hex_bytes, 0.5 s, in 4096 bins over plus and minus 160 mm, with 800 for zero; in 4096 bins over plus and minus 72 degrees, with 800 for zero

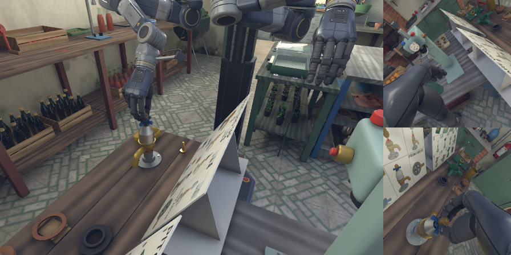R -136 353 587, 0 100 0, -32 0 -95, 12, tips 16 32 124, 24 60 125, 6 60 125, -10 41 57, -22 41 51. L 306 171 520, 0 100 0, 41 0 91, 96, tips 15 12 123, 21 -106 124, 4 -106 125, -13 -107 122, -28 -104 102. Base. Camera 546, 2 56 83, 100 -4 0

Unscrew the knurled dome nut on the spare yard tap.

8048077EF7FC8083EAFFF8008008008008008008008008008008008007FC80F7F9800800800800800800000800800800800800800800800800800800800800800800800800800
